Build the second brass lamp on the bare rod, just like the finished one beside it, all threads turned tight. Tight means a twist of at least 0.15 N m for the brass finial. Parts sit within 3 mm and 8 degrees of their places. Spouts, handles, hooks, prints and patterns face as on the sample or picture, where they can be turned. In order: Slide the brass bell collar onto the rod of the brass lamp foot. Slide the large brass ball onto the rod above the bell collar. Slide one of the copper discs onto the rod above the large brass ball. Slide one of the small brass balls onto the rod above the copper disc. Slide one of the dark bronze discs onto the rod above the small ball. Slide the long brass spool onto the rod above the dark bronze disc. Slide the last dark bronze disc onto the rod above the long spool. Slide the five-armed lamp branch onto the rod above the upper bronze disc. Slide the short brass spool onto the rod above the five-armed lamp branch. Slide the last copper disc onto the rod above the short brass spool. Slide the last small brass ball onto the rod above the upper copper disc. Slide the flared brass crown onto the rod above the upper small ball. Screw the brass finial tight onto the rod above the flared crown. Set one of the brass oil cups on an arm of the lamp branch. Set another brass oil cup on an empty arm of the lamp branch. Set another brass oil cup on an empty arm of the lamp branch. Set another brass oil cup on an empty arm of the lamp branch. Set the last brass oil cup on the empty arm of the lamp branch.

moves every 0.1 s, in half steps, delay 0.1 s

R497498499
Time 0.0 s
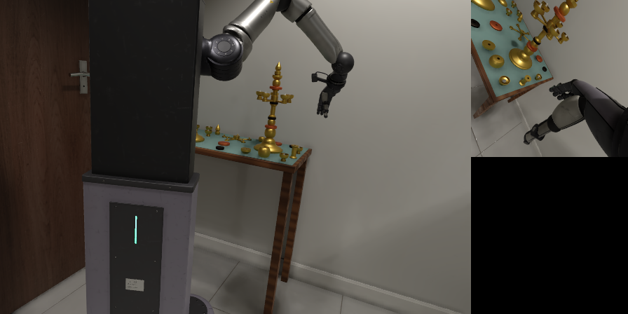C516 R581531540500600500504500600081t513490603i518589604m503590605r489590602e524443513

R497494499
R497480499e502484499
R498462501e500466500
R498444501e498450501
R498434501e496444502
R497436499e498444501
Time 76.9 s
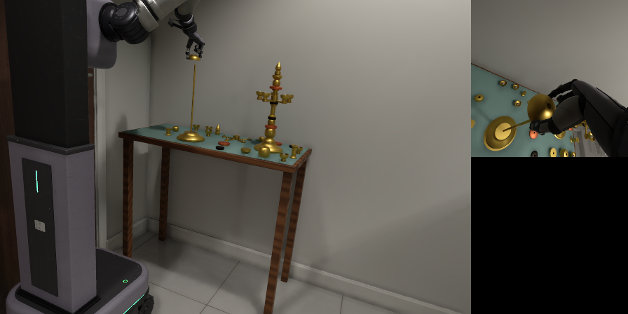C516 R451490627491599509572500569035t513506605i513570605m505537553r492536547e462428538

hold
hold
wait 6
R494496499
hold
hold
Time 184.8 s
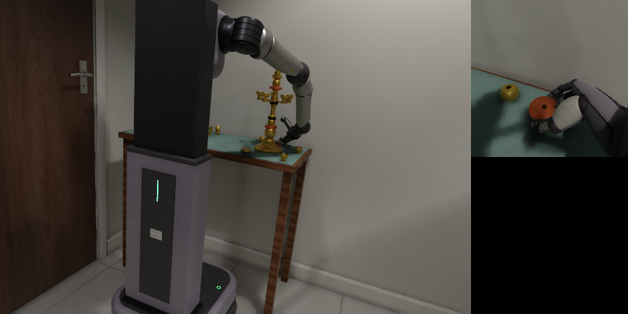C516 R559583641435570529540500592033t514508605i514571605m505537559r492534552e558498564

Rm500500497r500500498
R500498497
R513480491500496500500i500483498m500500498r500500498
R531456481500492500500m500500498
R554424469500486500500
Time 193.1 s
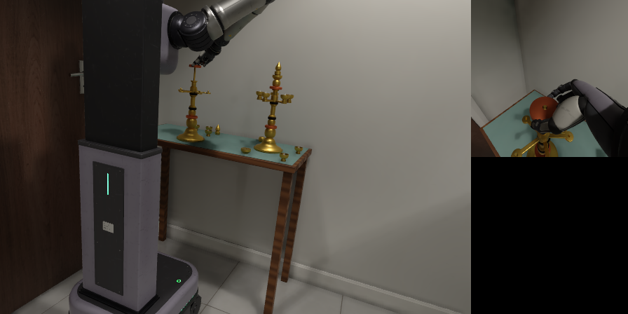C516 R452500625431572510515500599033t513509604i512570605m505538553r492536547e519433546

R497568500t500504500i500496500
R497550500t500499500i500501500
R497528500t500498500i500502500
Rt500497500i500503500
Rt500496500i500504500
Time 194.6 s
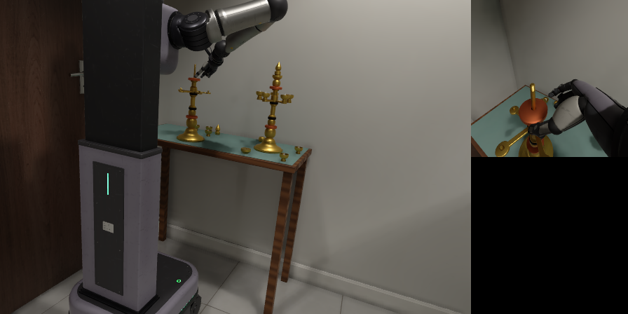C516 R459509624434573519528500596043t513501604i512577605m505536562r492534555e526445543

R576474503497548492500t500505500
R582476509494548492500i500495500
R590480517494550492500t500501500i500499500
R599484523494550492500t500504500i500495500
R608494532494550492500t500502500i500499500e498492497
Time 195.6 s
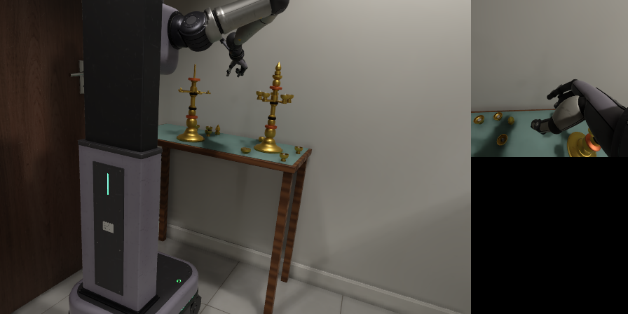C516 R499506634466581548582500557033t512508605i513570605m505537562r492534555e525441537

R604574554492550496500
R596584553492550496500
R586594547492550496500
R577600541492548496500
R567606536493550497500
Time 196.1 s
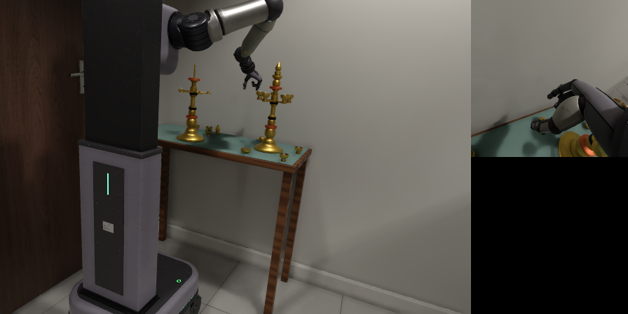C516 R521520644485584552597501526034t512508605i513571605m505537562r492534555e523445554

R558608530493550497500
R548610523494550499500
R540608516494550499500
R533608509494550499500
R527608503494550499500
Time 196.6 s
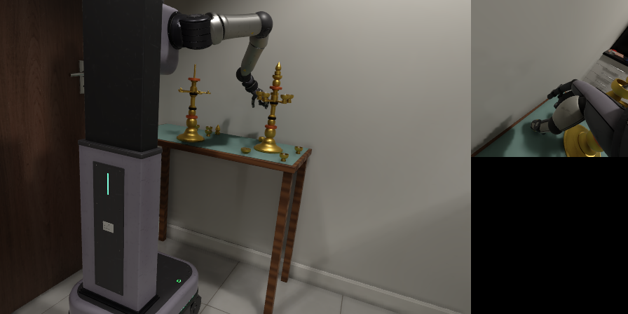C516 R534542651504587549600501492034t512508605i513571605m505537562r492534555e517458573

R520610498493548500500
R515608494494548502500
R510604490496544501500
R506596491497540502500
R502580489498532501500
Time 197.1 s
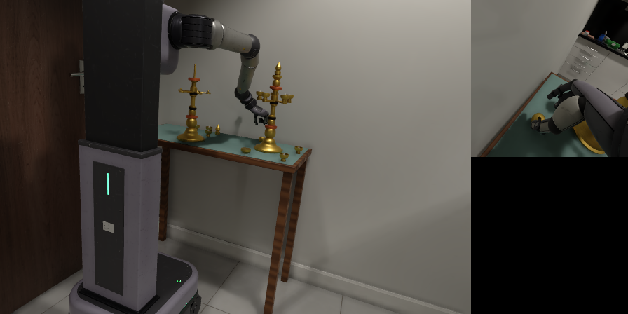C516 R539565650518589541591500459034t512508605i513571605m505537562r492534555e508478585

R500564490498524501500
R500540493
hold
hold
hold
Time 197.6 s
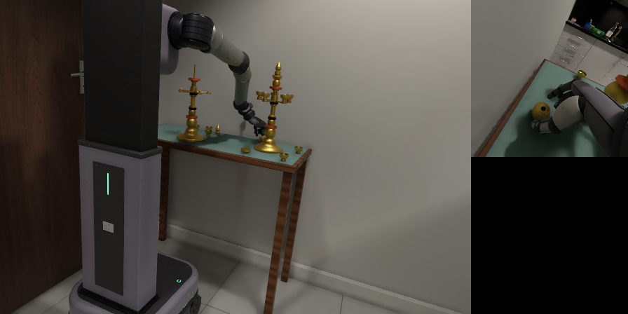C516 R540577649524590537584500445034t512508605i513571605m505537562r492534555e500492587

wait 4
R499496498
hold
hold
R500496500
hold
hold
hold
R497508500500502500500
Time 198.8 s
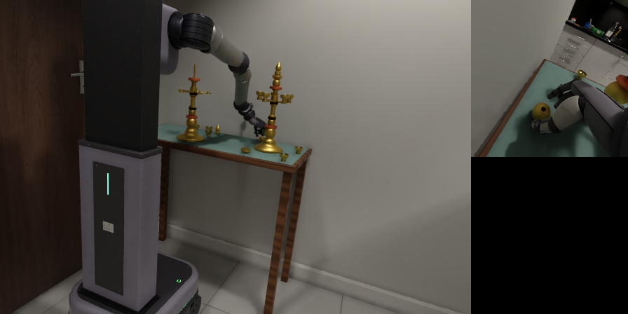C516 R541577649524590537584500445034t512508605i513571605m505537562r492534555e500492587

R497516500t500505500i500495500
R497520500t500503500i500497500
R497520500t500511500i500489500
Rt500511500i500488500
Rt500511500i500488500
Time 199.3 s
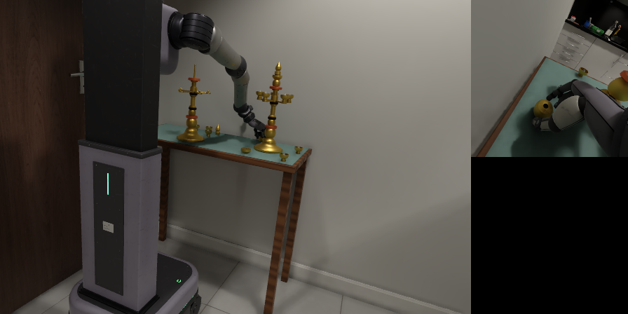C516 R541580649524590536583500444023t512514605i513564606m505537562r492534555e498496587

R499500498t500499500i500498500
Rt500505499i501492498m500500499r500500499
Rt501512497i502486496m500500497r500500497
Rt501518496i502483495
Rm500500497
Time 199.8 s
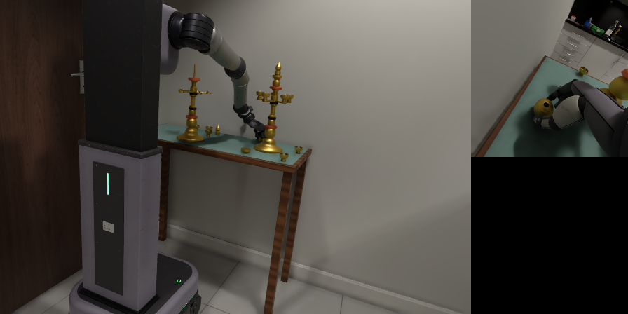C516 R541581649524590536583500444019t513517605i513559605m505537560r492534554e497497587

Rt501519495i502483495m500500497r500500498
R493486500r500500498
R483462500m500500497r500500498
R467430499500498500500
R446402496500496500500t501518495m500500498r500500498
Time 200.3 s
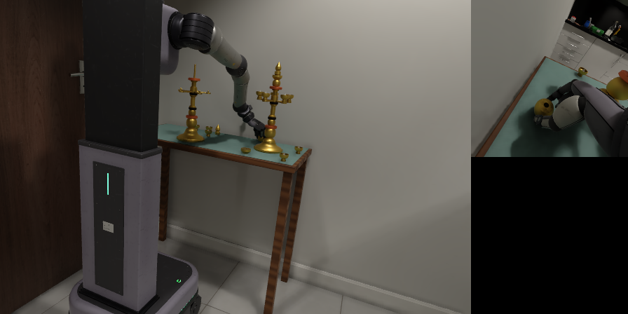C516 R539578649524590536583500445018t513517604i512559605m505537556r492534551e498495587

R428386492500494500500t501518496i503482495m500500498
R418380487500490500500
R410380480499488498500m500501498r500501498e527392483
R406384473499484498500
R402386471500478500500
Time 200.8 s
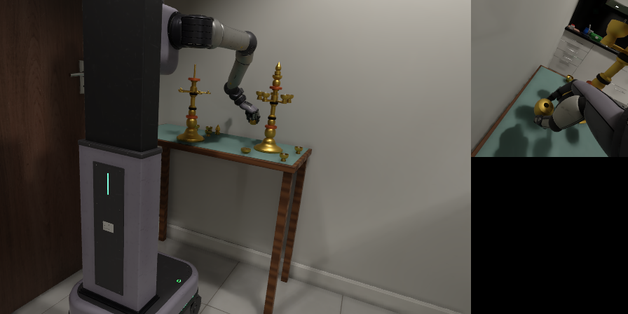C516 R525557647522590538586500449019t512517605i512559605m505537553r492534548e506473586

R401388467500472500500
R402388464500466500500r500501499
R406386463500460500500
R415382469500456500500
R422374476500454500500
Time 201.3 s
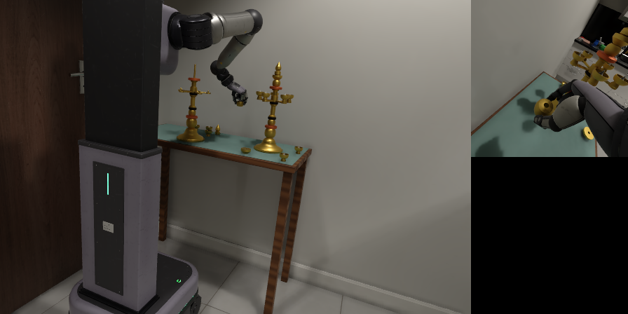C516 R506535641513590542595500469019t512517605i512559605m505538553r492536547e509453580

R430370483500452500500
R432368487499452498500
R430370488499454498500e507436437
R422374486500456500500
R411384481500460500500
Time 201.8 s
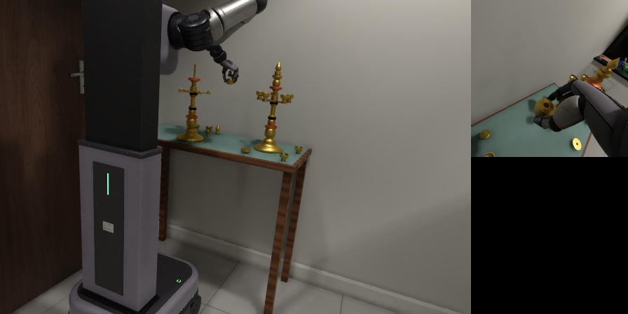C516 R492510638500590544600500501019t512517605i512559605m505538553r492536547e510437568

R398400473500464500500
R384418464500470500500
R374438456500476500500
R375456453500482500500
R380472454500488500500
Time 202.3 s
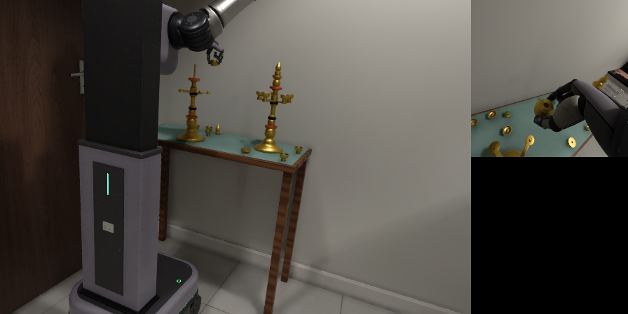C516 R470492632490590543597500523019t512517605i512559605m505538553r492536547e506427562

R396486460500492500500
R419500469
R445508477498496501500
hold
hold
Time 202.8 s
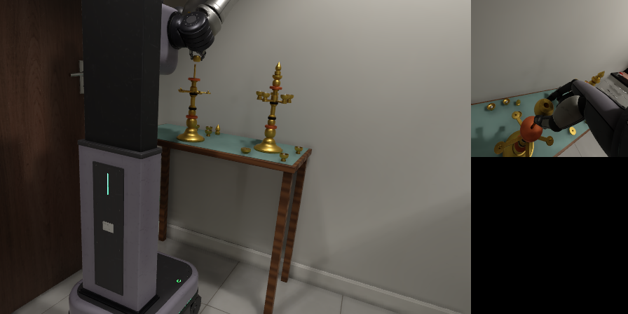C516 R453491625488590542596500528019t512517605i512559605m505538553r492536547e495422566

hold
hold
hold
R497498500
hold
R497500500
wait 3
R498504501499500498500
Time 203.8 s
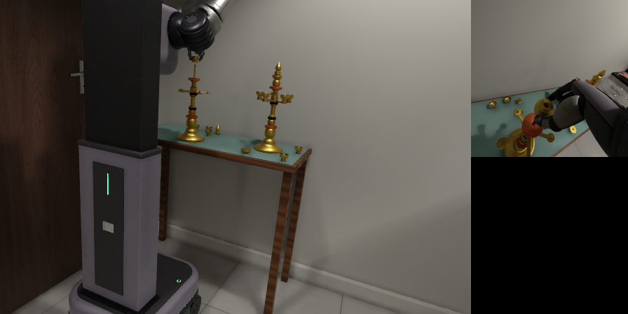C516 R452491624487590542596501528019t512517605i512559605m505538553r492536547e494422567

R500512500
R500518500
R499522498
R499532498
R499546498
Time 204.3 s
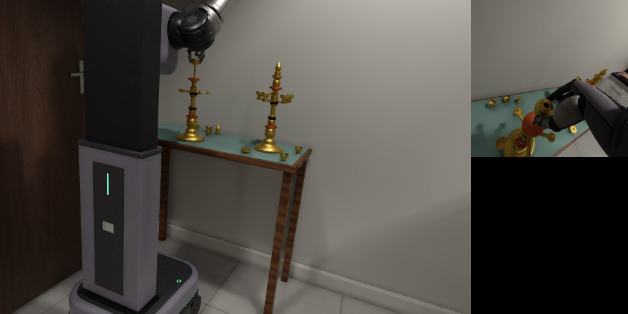C516 R452494625488590541596500528019t512517605i512559605m505538553r492536547e494422568

R498560501
R498570501t501514497i502487497
R498560501t500505499i501496499
R499546498t500499500i500501500
Rt500498500i500502500
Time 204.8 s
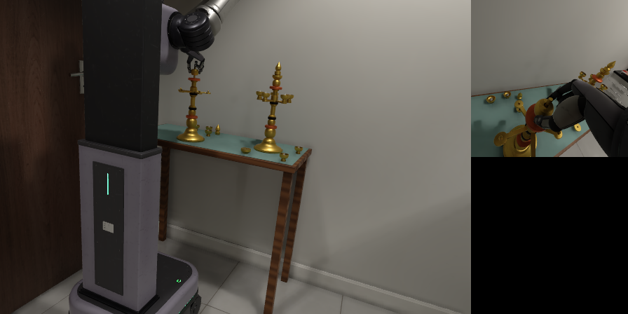C516 R452506625488590541596500528020t512516605i512560605m505538553r492536547e492426574

R499512498t501497500i500503500
Rt500496500i500504500
Rt500495500i500505500m500499504r500499504
Rt500497500i500504500m500500505r500499505
Rt500499500m500500505r500500506
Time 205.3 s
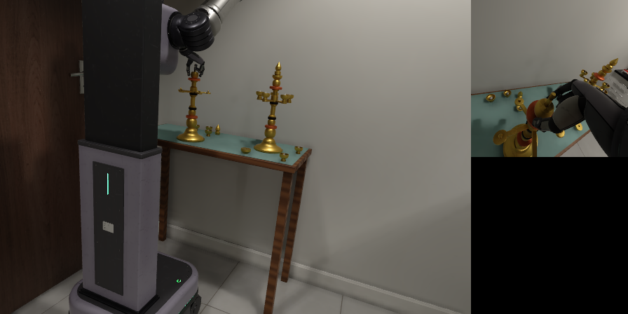C516 R452509625488590542596500528027t512511605i512565605m505537555r492535549e491427576

R499498496500502500500t500498500i500504500m500500505r500499505
R514494478500508500500t500493500i500509500m500500504r500499504
R533490460500516500500i500508500m500499504
R562496442500528500500e539494468
R585508433502538499500m500500501e546500465
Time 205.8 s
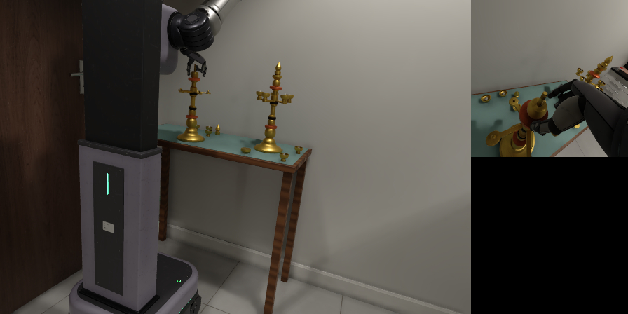C516 R455508621490590542597500523038t512505605i512574605m505537562r492534555e492426574

R602524441500546500500e553510471
R613540455500548500500e552520476
R616556470499550498500e551532489
R616570477499550498500
R609584478499550498500
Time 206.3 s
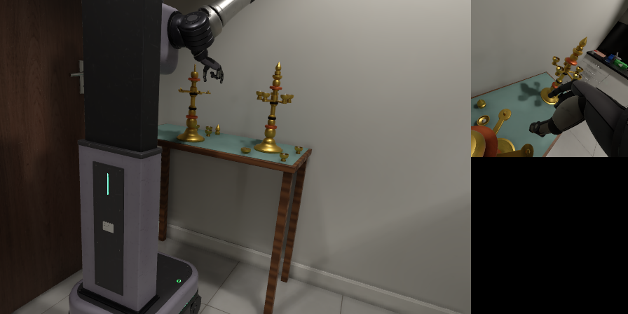C516 R477514611503590544600500492040t512504605i512575605m505537562r492534555e502429569

R601594473502550499500
R590604461502550499500
R580608451500550497500
R571610441499550498500
R563612434499550498500
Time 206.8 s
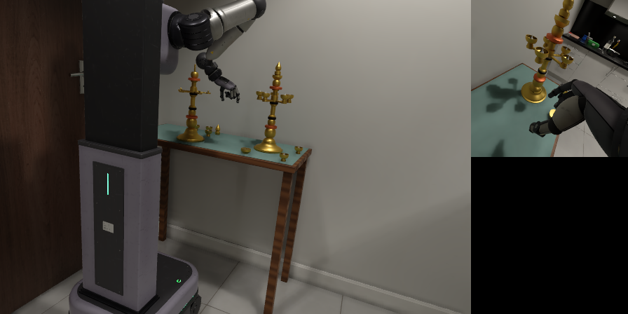C516 R497534605518590540591500459040t512504605i512575605m505537562r492534555e510440572

R558612430500550500500
R554614428500550500500
R552614427500550500500
R549612427500548500500
R543606433500546500500e523590491
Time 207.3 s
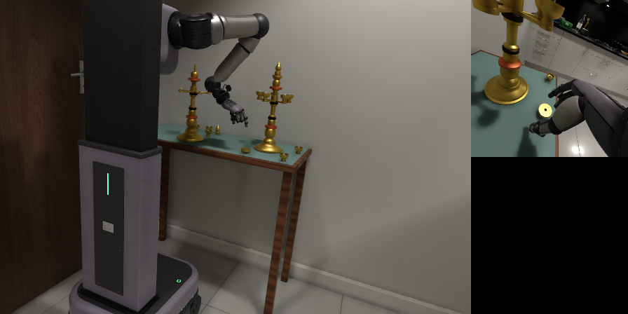C516 R509557591530590531572500430040t512504605i512575605m505537562r492534555e515457575

R539598441499540498500e521582488
R530582455499532498500
R520564469500520500500
R510540483500512500500
hold
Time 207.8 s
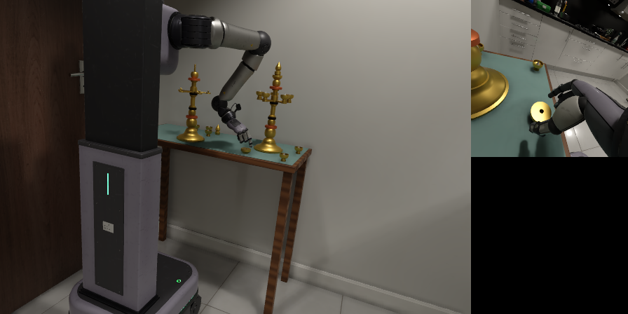C516 R516575581537590523553500415040t512504605i512575605m505537562r492534555e518473574

hold
hold
R497500500
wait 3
R496506501t500502500i500498500
R496514501t501507500i501493500m500500499r500500499
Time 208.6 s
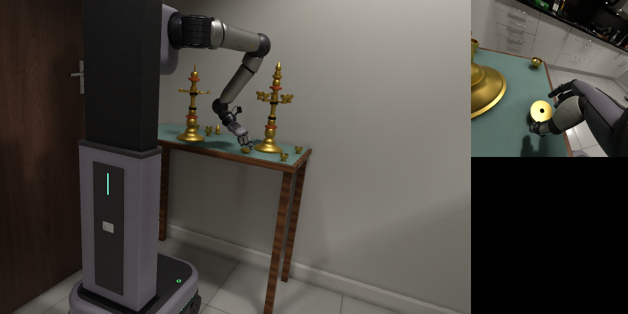C516 R517577580537590523552500415040t512504605i512575605m505537562r492534555e518475574

R496520501i500493500m500500501r500500501
R498518501t500511500i500488500m500500501
R498512501t500510500i500489500r500500501
Rt500509500i500495500
Rt500502499i501496499m500500499r500500499
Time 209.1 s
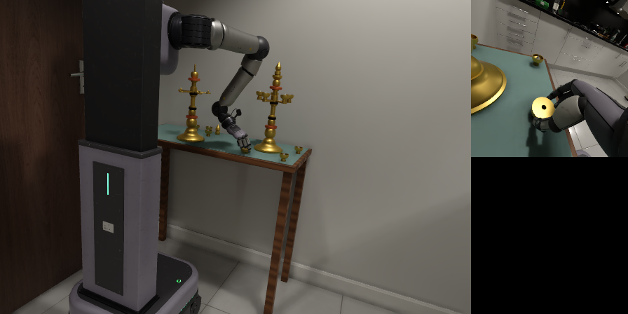C516 R517580580538590523552500415026t513513605i512565606m505537563r492534556e517478575

Rt500508498i501489498m500500497r500500498
Rt500514497i502482496r500500497
Rt500515498m500500497
R496496501t500518497i502482496m500500497r500500498
R489474505502496499500r500500498
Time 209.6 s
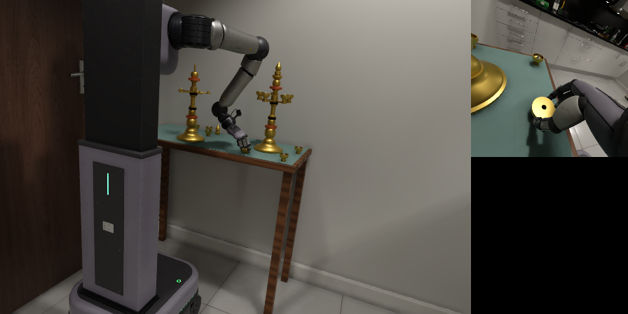C516 R517580580537590523552500415025t513513604i513563605m505537560r492534553e517478575

R478448513502492499500m500500497r500500498
R463414524502486499500t502518497r500500498
R447390532500482500500
R437378539500476500500m500500498r500500498
R432376545499474498500
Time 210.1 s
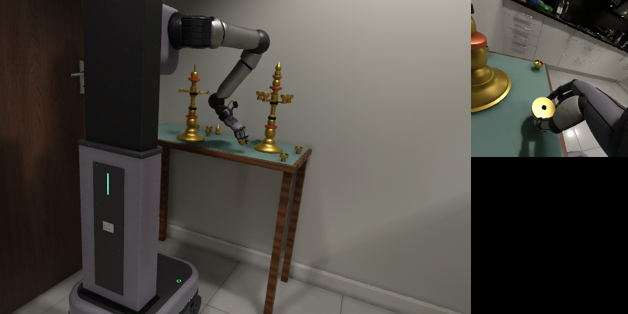C516 R512570583536590526557500418025t512513604i513563605m505537556r492534550e517470575

R430376547499470498500
R427378549499468498500t503518497m500501498r500501498
R427378549500464500500
R425380550500460500500e464424498
R425380550500458500500e467424491
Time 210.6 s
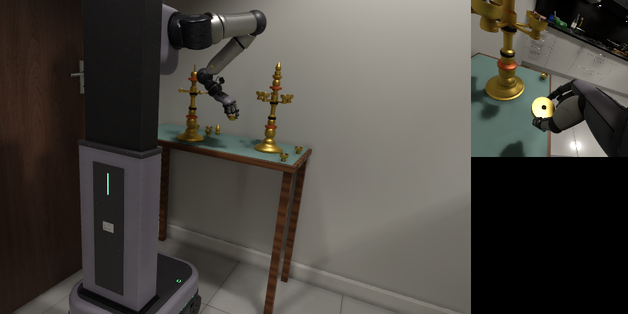C516 R498545593530590532573500431025t513513604i513563605m505538553r492535548e511453577

R427380549500454500500r500501499e470426485
R430376547500454500500e472426473
R433374544500452497500
R435372543502452499500
R435372543502450499500
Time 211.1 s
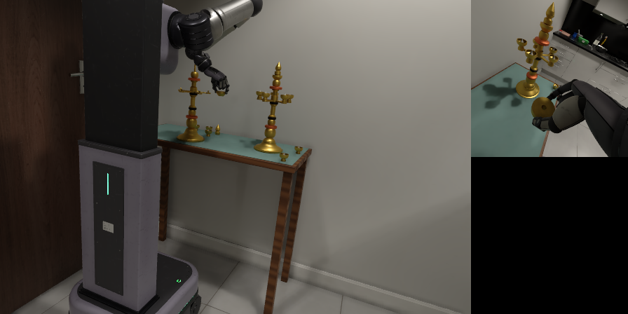C516 R483521603519590539590500457025t513513604i513563605m505538553r492536547e506437573

R434372541500450500500
R431374544500450500500
R422382549500452500500
R414398555500454500500
R408428560500460500500
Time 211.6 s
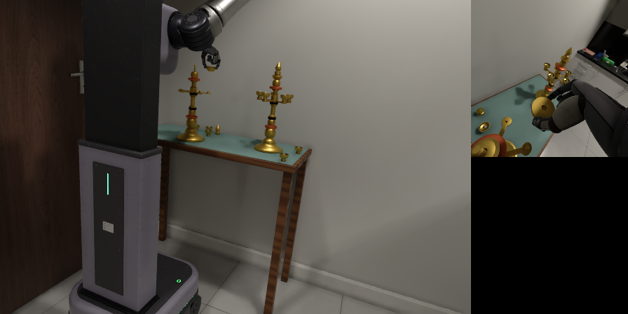C516 R470496612505590544599500489025t513513604i513563605m505538553r492536547e502425564

R409462561500468500500
R423494551500478500500
R445516536
R468518520
Re491510519
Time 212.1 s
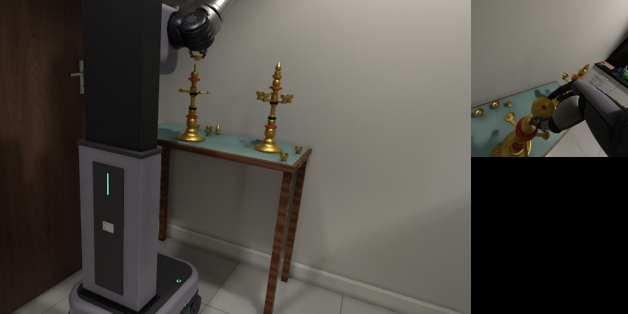C516 R453489623496590543599500510025t513513604i513563605m505538553r492536547e493423570

hold
hold
hold
hold
R499504498502500499500
R499510498503498500500
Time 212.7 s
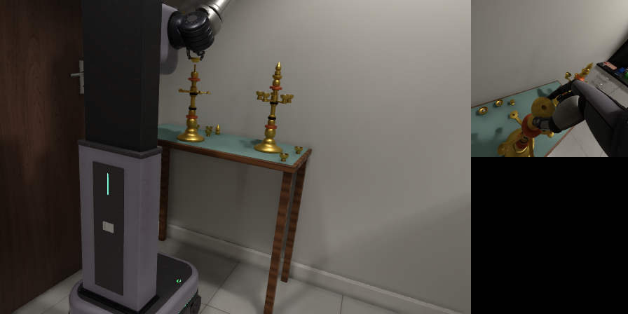C516 R452490624495590543599500511025t513513604i513563605m505538553r492536547e492424572

R499518498
R500522500503500500500
R500532500
R500540500t501514498i501487498
R499542498t500505500i500496500
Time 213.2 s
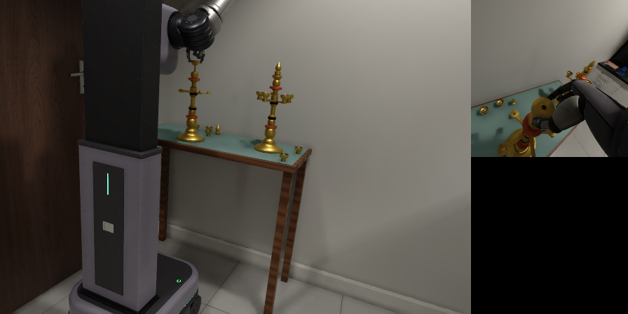C516 R452494624495589545599500511025t513513604i513563605m505538553r492536547e492425573

R499536498t500499500i500501500
Rt500498500i500502500
R499510498t500497500i500503500
Rt500496500i500504500
Rt500496500i500505500m500499504r500499504
